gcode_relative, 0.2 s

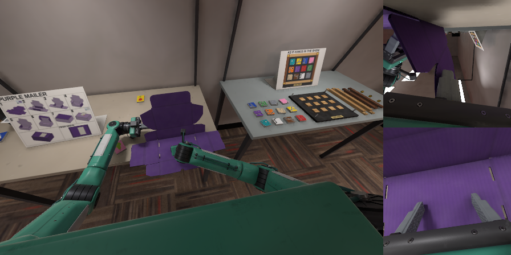R 534 -20 798, 64 3 -77, 5 -100 0, 89. L 657 132 877, -3 -100 -3, 98 -4 21, 0. Base. Camera 127 -12 1449, 64 -11 -76, -17 -99 0

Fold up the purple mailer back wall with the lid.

T1 G91 G1 X0.0 Y0.0 Z0.0 A0.0 B0.0 C0.0 S90.0
T2 G91 G1 X-18.6 Y-7.9 Z-3.3 A3.4 B-5.6 C-4.8 S0.0
